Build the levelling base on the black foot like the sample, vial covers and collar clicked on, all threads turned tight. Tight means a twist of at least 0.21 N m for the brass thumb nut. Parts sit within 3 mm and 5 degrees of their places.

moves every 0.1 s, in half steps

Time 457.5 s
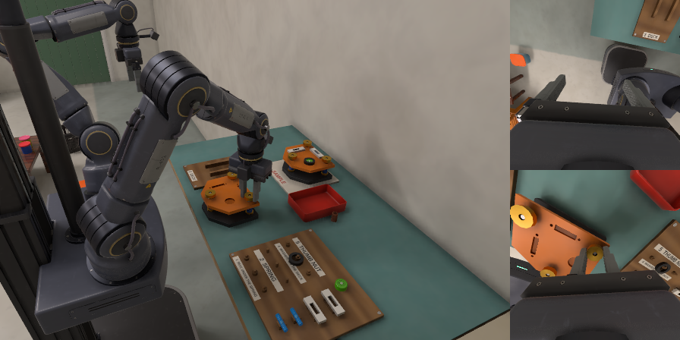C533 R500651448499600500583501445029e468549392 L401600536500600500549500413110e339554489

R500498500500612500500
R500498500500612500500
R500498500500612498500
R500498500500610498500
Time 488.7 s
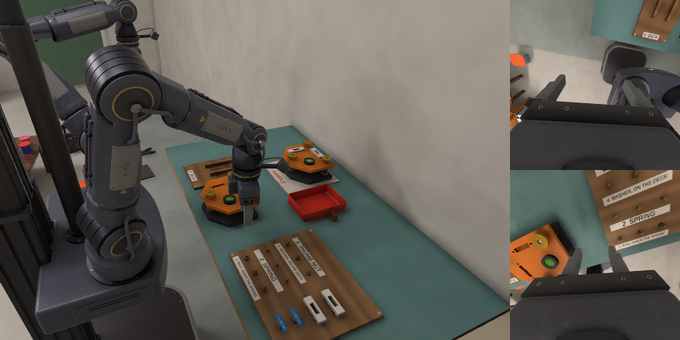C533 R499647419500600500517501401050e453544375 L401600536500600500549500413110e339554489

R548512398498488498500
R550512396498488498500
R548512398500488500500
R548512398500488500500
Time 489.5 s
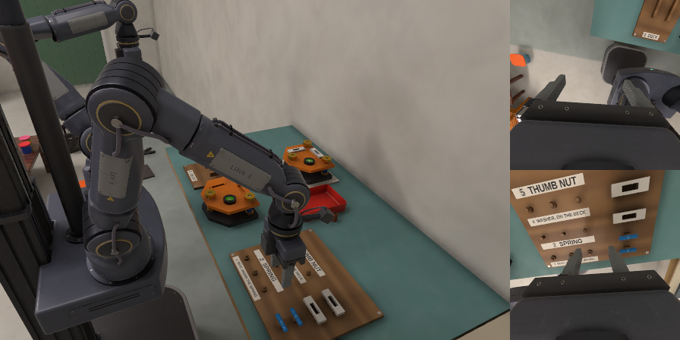C533 R519652377500600500535500406050e456546368 L401600535500600500549500413110e339554489

R541510405500488500500
R537512417500490500500
R526514443500492500500
R513516470
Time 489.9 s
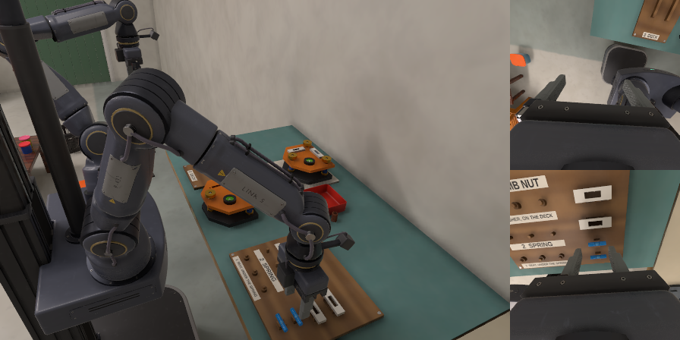C533 R526654362499600500540501409050e462549367 L401600535500600500549500413110e339554489

R504512490
hold
hold
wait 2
R500498502
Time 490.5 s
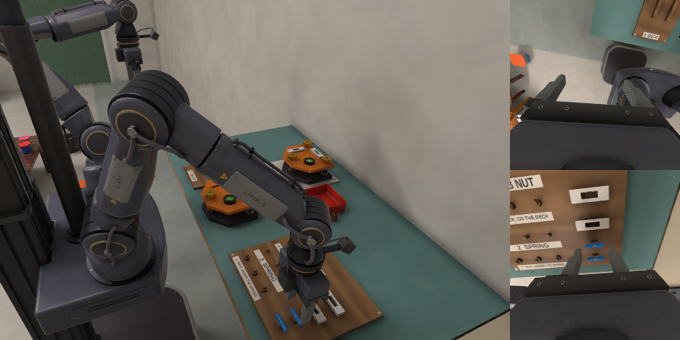C533 R526656361500600500541500409050e464550367 L401600535500600500549500413110e339554489

hold
R498498502
R498498502
hold
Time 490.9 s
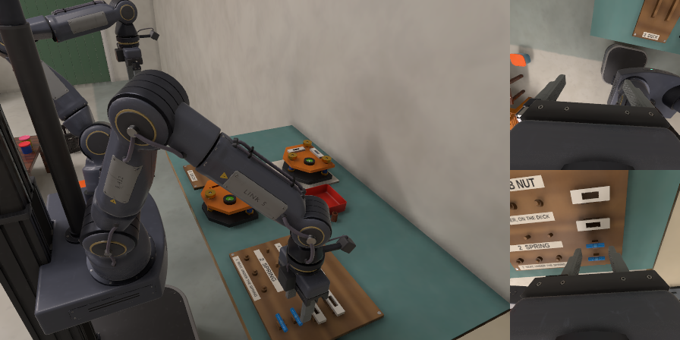C533 R526655362500600500541500409050e464550367 L401600535500600500549500413110e339554489

hold
R498508498
R498516498
R498526498
R498528500
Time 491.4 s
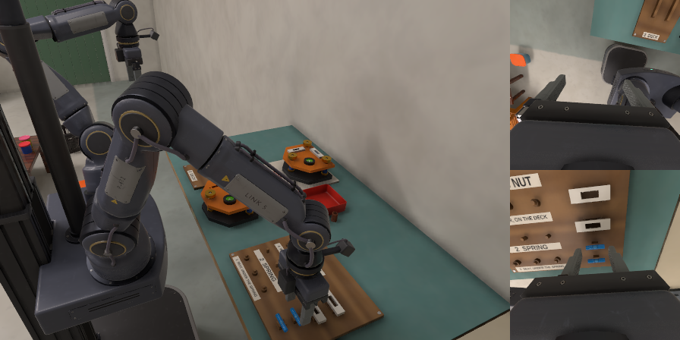C533 R526658361500600500541500409050e465551367 L401600535500600500549500413110e339554489

R498526500
R500516500
R500508500
hold
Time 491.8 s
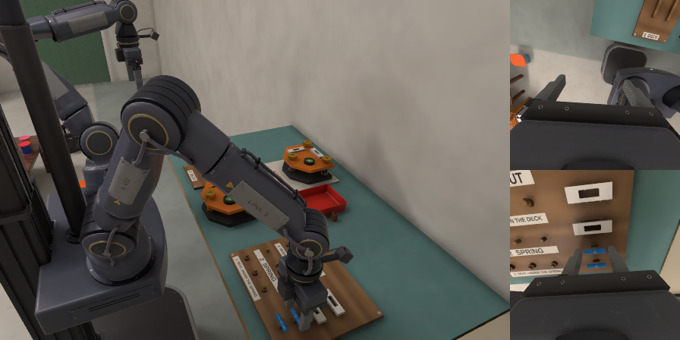C533 R526663362500600500541500409050e468552367 L401600535500600500549500413110e339554489

hold
hold
R498498500500500498486
hold
R498498498500500500500
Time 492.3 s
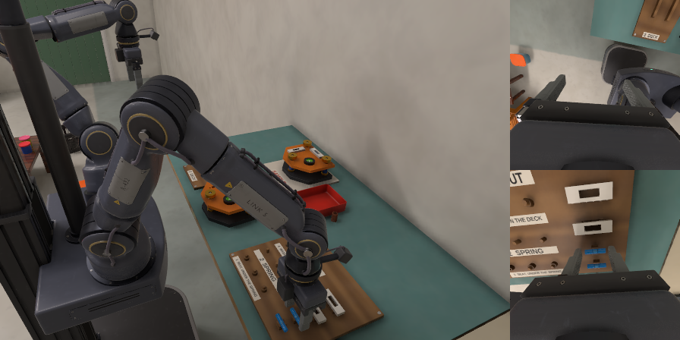C533 R526663362500600500541500409050e467552367 L401600535500600500549500413110e339554489

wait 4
R500500500500500500496
hold
hold
R498500500
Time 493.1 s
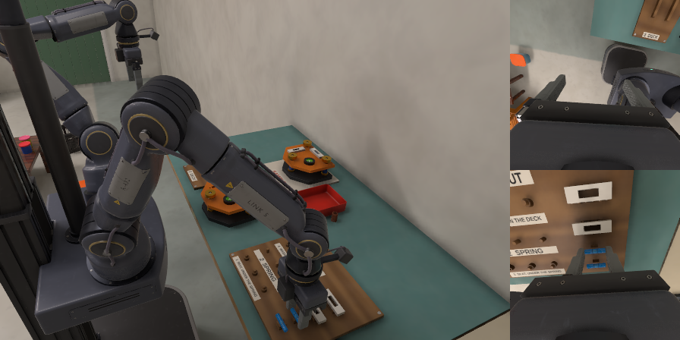C533 R526662361500600500540500409039e468552367 L401600535500600500549500413110e339554489

R498494500
R498484500
R498466504
R496448512
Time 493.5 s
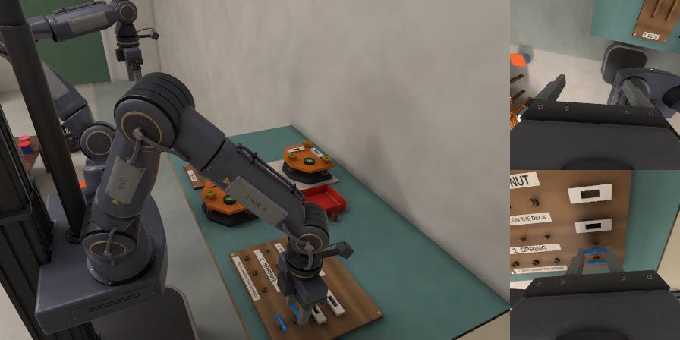C533 R526658362500600500541500409039e466551367 L401600535500600500549500413110e339554489

R487444536
R478454567
R469470593500498500500
R466482603
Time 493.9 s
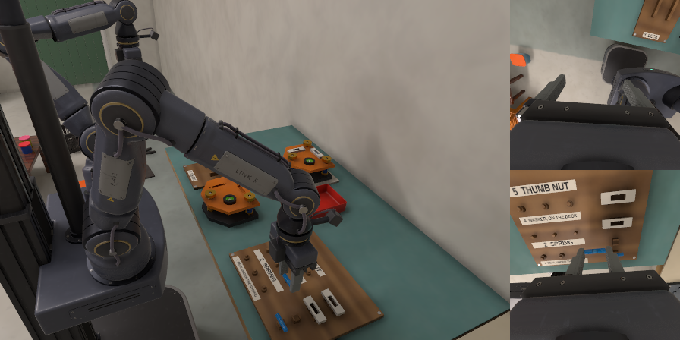C533 R521650376500600500541500409039e458547368 L401600535500600500549500413110e339554489

R464486603
R464488607
R464488607500498500500
R464488605
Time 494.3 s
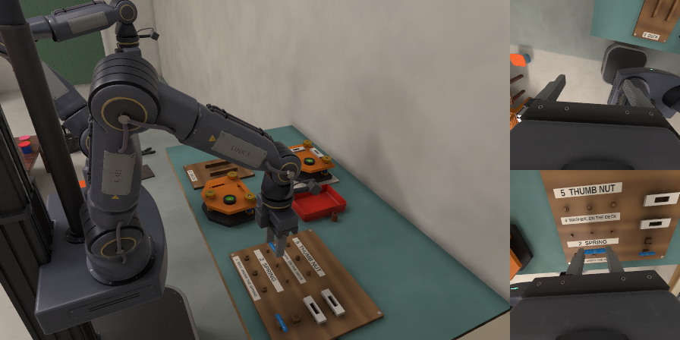C533 R514647398501600499542499409039e455545370 L401600535500600500549500413110e339554489

R464486605
R464486607502498502500
R464488607
R464488605
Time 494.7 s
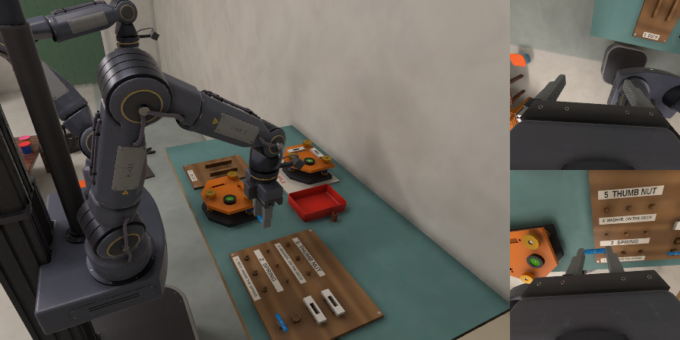C533 R507645420500600500543500410039e456545376 L401600535500600500549500413110e339554489

R464490605502498500500
R466492603
R464494605500498500500
R464496607500498500500
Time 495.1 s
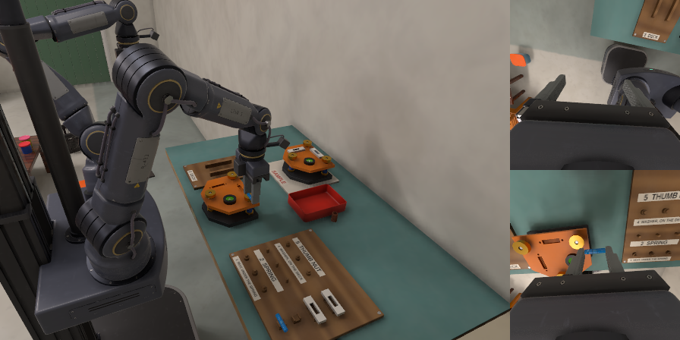C533 R500643441500600499544499410039e460545385 L401600536500600500549500413110e339554489

R464498607
R466498605
R471506585502498500500
R480522553
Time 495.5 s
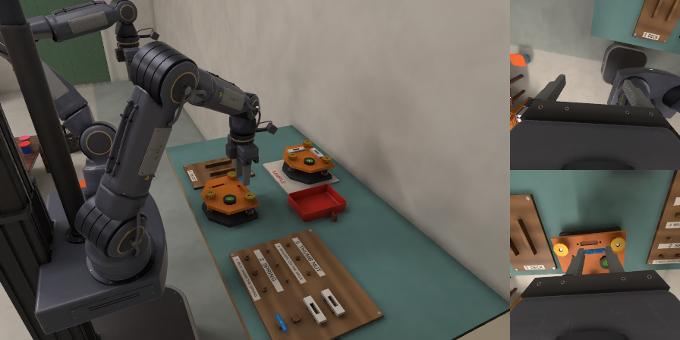C533 R494644461500600500545500411039e463547399 L401600536500600500549500413110e339554489

R489534526
R496534506
R500524498
hold
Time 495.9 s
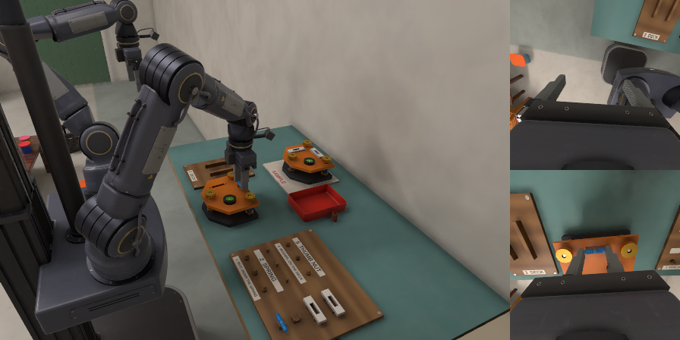C533 R493651463500600500545500411039e465549403 L401600536500600500549500413110e339554489

hold
hold
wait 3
R500498496
hold
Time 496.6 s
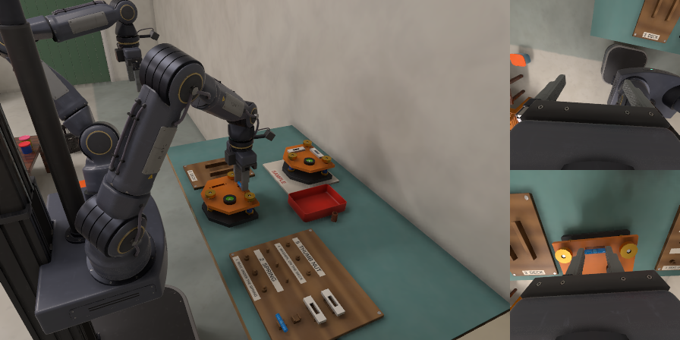C533 R493650462500600500545500411039e465549403 L401600536500600500549500413110e339554489

hold
hold
R500504498492500496500
R500506498484500491500
R500508498
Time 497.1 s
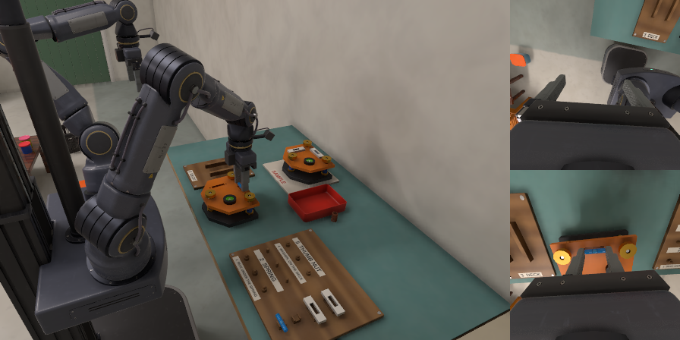C533 R493651462502600495545494411039e464549406 L401600536500600500549500413110e339554489

R498506498
R498504498
hold
R498500502
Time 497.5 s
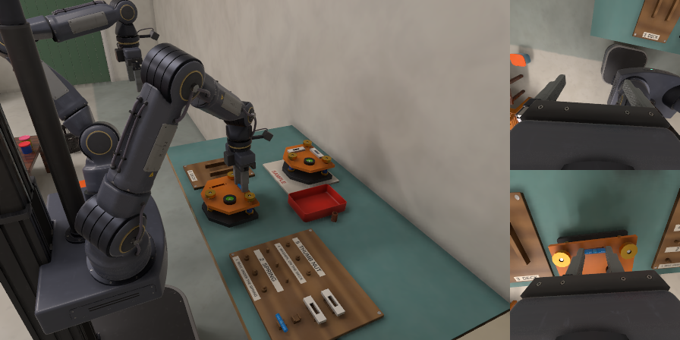C533 R493652462504600493545492411039e464550407 L401600536500600500549500413110e339554489

R496500502
R498502500504500502500
R498504500508500504500
R500506498510500504500
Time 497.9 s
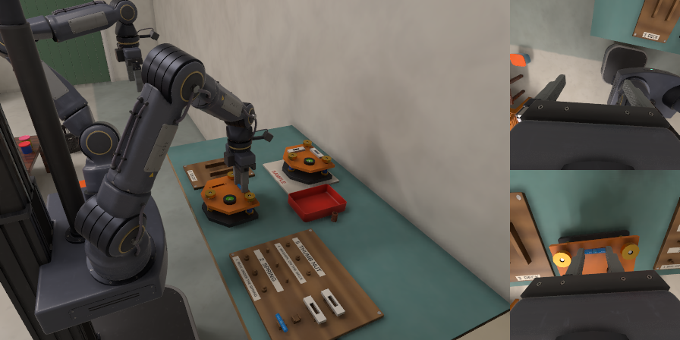C533 R493653463502600496545495411039e465550407 L401600536500600500549500413110e339554489

R500504498510498504500
R500502498
R498500498502500500510
R500500498500500500507
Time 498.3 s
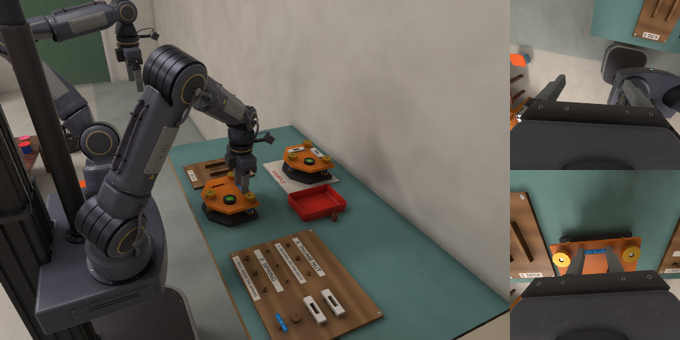C533 R493654463500600500545500411039e465550405 L401600536500600500549500413110e339554489

R500500498500500500500
hold
hold
R498498498
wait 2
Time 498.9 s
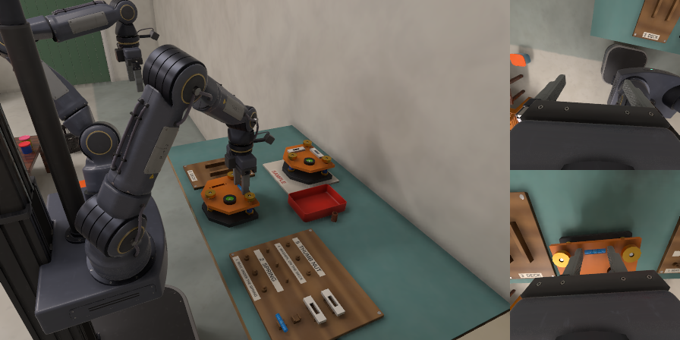C533 R493654463500600500545500411046e465550405 L401600536500600500549500413110e339554489

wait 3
R500486498
R500472496
R502452486
R505444470500500500504
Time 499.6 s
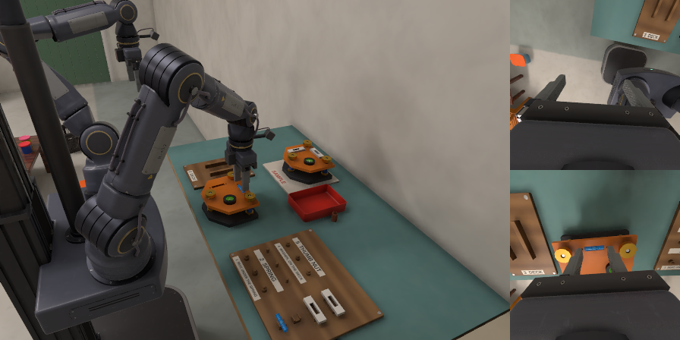C533 R493649462500600500545500411046e464548402 L401600536500600500549500413110e339554489

R514462436500502500500
R521492405
R526506387
R524504387
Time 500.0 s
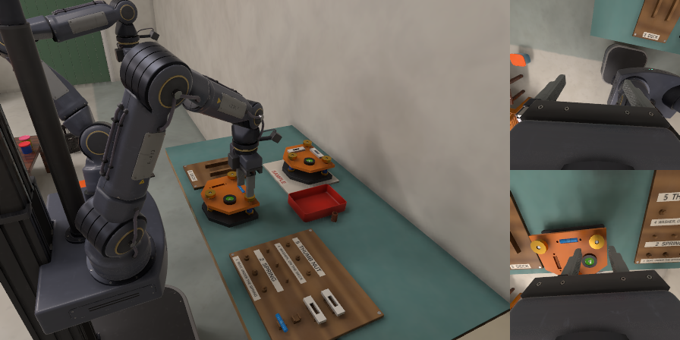C533 R497645445500600500545500410050e460546389 L401600536500600500549500413110e339554489

R524504387500502500500
R526506389
R526508389
R526510389
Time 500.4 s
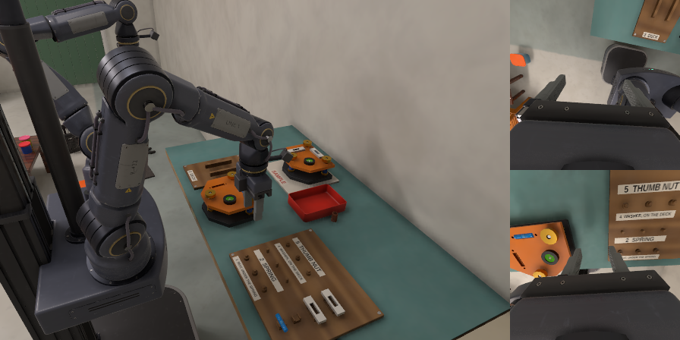C533 R503646423500600500544500410050e456545376 L401600536500600500549500413110e339554489

R526512389500502500500
R526512389
R524512389498502500500
R524512389
